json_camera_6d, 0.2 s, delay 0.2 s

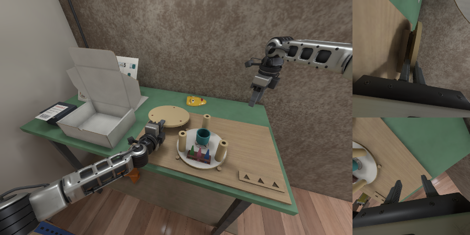R 338 -71 575, 0 77 64, 73 -44 52, 52. L -64 29 618, 29 -46 84, 5 -86 -50, 10. Base. Camera 483, 0 -77 -64
{"right": {"position": [0.338, -0.071, 0.575], "rotation": [-0.679, -0.473, 0.562, 0.734, -0.435, 0.521], "gripper": 0.052}, "left": {"position": [-0.064, 0.029, 0.618], "rotation": [-0.955, -0.189, 0.226, 0.053, -0.865, -0.499], "gripper": 0.010}, "base": [0.000, 0.000, 0.000]}

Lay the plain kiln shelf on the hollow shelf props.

{"right": {"position": [0.338, -0.071, 0.574], "rotation": [-0.679, -0.473, 0.562, 0.734, -0.436, 0.520], "gripper": 0.052}, "left": {"position": [-0.054, -0.018, 0.562], "rotation": [-0.954, -0.193, 0.230, 0.039, -0.839, -0.543], "gripper": 0.000}, "base": [0.000, 0.000, 0.000]}
